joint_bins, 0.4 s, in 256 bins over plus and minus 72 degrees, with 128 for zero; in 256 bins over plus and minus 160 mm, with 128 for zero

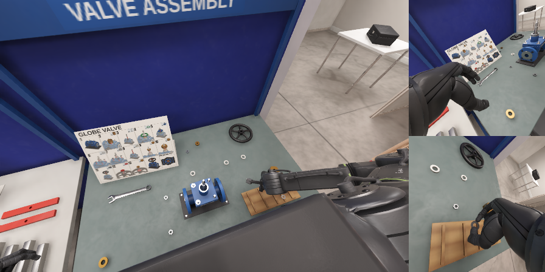R joints 15 73 -77 121 8 -67 116, 264 -345 109, -19 7 -98, 74 -65 -19, 8, tips 15 24 91, 15 51 92, 6 38 52, -9 36 47, -18 35 43. L joints -54 36 51 106 107 -71 -51, 224 443 260, 0 -40 -92, -93 34 -14, 47, tips 13 -10 104, 20 -69 105, 5 -69 105, -8 -34 55, -18 -33 50. Torso joints 941. Base. Head -18 53. Camera 121 -23 803, 57 -19 -80, -31 -95 0

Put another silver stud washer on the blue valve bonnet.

139 116 125 137 139 119 101 0 128 128 128 128 128 128 128 128 128 128 128 128 128 128 128 128 128 128 128 128 128 128 146 128 128 128 128 128 128 128 128 128 128 128 128 128 128 128 128 128 128 128 128 128
